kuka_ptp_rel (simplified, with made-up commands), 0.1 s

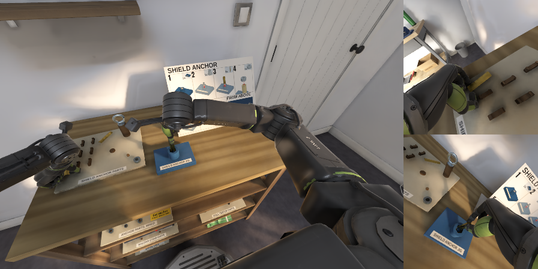R joints 76 26 -70 114 -133 97 -108, 477 -41 109, 0 1 -100, 100 8 0, 0, tips 15 40 124, 16 55 125, 6 44 67, -10 41 60, -22 40 54. L joints 82 50 -97 98 50 -98 142, 525 349 4, 23 -1 -97, -4 -100 0, 13, tips 17 -27 106, 18 -67 107, 6 -44 74, -10 -40 66, -21 -39 60. Torso joints 367. Base. Camera 99 -26 498, 66 -23 -71, -33 -94 0

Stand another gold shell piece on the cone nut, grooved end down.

R: PTP_REL {A1 -0.23, A2 0.07, A3 -0.21, A4 0.04, A5 -0.28, A6 -0.22, A7 0.09}
R: GRIP(0.4)
L: GRIP(17.1)
L: SET_thumb({thumb_x 0.0, thumb_y 1.2, thumb_z 0.2})
L: SET_index({index_x -0.8, index_y -0.9, index_z 0.4})
